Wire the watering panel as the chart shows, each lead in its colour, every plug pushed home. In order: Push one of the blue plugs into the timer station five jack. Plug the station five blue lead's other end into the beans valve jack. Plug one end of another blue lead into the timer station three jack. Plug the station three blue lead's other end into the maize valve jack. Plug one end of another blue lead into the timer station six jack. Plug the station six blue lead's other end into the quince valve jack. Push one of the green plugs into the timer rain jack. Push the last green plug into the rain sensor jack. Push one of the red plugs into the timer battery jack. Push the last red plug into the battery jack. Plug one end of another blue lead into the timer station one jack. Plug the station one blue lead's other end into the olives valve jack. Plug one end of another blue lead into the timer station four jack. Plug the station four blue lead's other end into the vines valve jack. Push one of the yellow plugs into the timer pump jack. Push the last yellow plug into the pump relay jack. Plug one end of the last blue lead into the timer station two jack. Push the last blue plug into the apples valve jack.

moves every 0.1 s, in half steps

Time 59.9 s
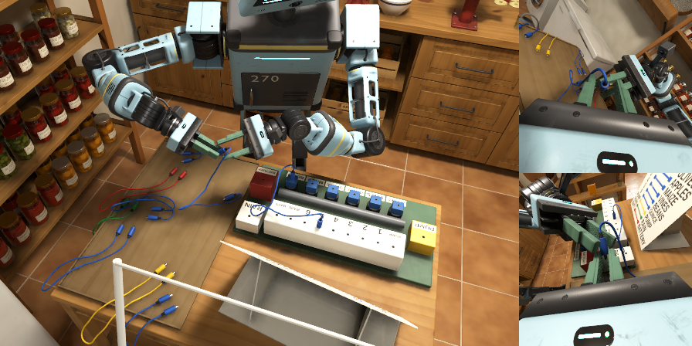C547 R473702455585542470467499406013e379685532 L474697454407514467465443574034e587729496

hold
hold
hold
R500500500500500500516
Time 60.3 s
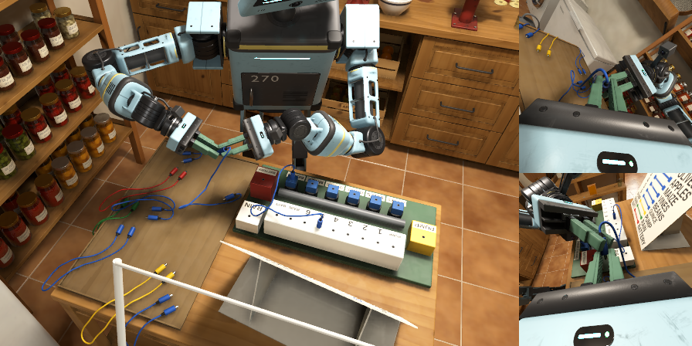C547 R473702455585542470467499406013e379684532 L474697454407514467465443574012e587729496

hold
hold
hold
hold
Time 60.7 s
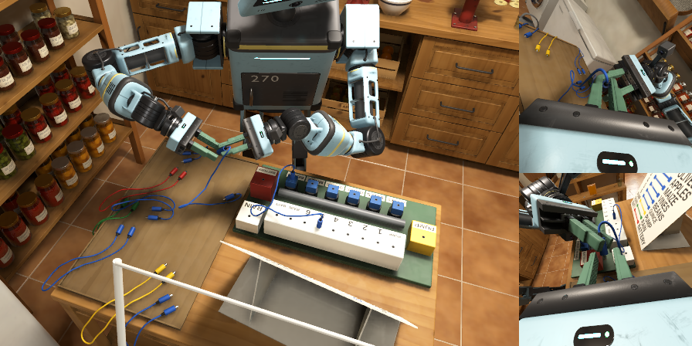C547 R473702455585542470467499406029e379685532 L474697454407514467466443574012e586729496

hold
hold
R487498504 L508496499
R470496510 L520490499498500500500
R454496516501498506500 L542486489497502496500
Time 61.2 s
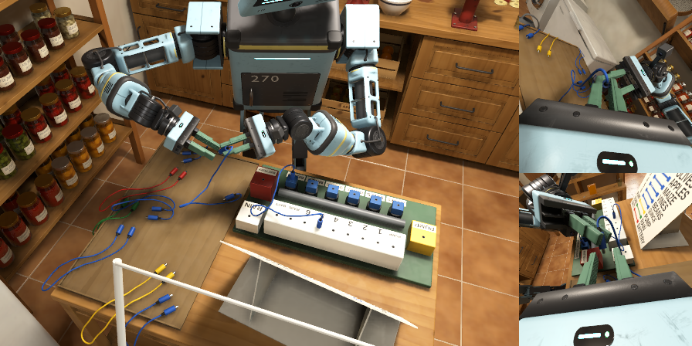C547 R470702456585542470467499406029e378684535 L476696454407513467465443575012e588729496

R443498521502494512500 L561488478496504487500e563460480
R445506517503490521500 L577494463491506479500e578444476
R452516512504488529500 L589504451487506472500e579438480
R459522509506486531500 L594510443488506470500
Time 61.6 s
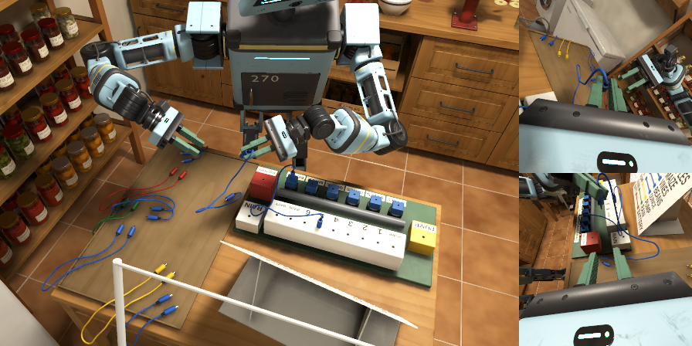C547 R459703459580555476473497404029e377682539 L492695446408525469460454579012e603719492

R459522509508484531500 L594510441486508470500
R458520511508482533500 L596510442486508468500
R458520511508482533500e507486479 L596510442486508468500
R458518511506484531500 L596510444486508468500
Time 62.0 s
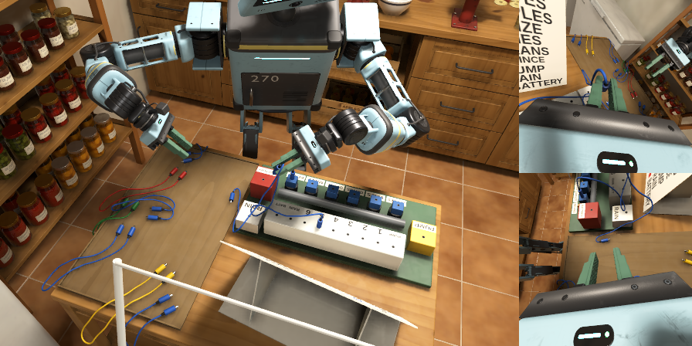C547 R450707462567574489486498401029e378680535 L512698434415543470456472585012e615708491

R461516509506486529500 L596510442486506468500
R471514508505488521500 L596510442486506468500
R483508504502492512500 L596512442486506470500
R492504501501496506500 L592520443487506474500
